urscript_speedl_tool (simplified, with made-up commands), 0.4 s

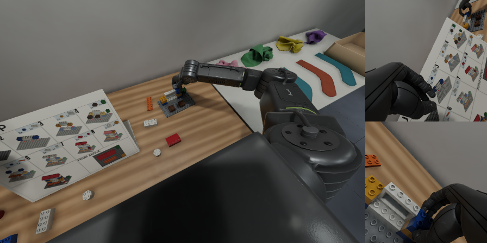R -26 497 498, 0 100 0, -53 0 85, 25, tips 13 19 104, 20 57 105, 5 57 105, -8 36 47, -18 35 43. L -485 242 56, 0 100 0, -13 0 -99, 3, tips 12 -31 105, 20 -47 106, 5 -47 105, -8 -34 56, -18 -32 50. Base. Camera 559, 0 86 51, 100 0 0

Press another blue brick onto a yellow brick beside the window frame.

right: speedl(in_tool([0.002, 0.002, -0.015, 0.00, 0.00, 0.00]), a=5)
right: rq_move(214)
right: set_thumb([-0.010, -0.083, 0.032])
right: set_index([0.006, 0.046, 0.013])
right: set_middle([0.002, 0.040, 0.015])
right: set_ring([0.000, 0.000, 0.000])
right: set_little([0.000, 0.000, 0.000])
left: speedl(in_tool([-0.012, 0.037, 0.043, 0.00, 0.00, -0.11]), a=5)
left: rq_move(172)
left: set_thumb([-0.001, 0.035, -0.001])
left: set_index([0.000, -0.033, 0.000])
left: set_middle([0.000, -0.034, 0.000])
left: set_ring([0.000, 0.000, 0.000])
left: set_little([0.000, 0.000, 0.000])
set_base([0.000, 0.000, 0.000])
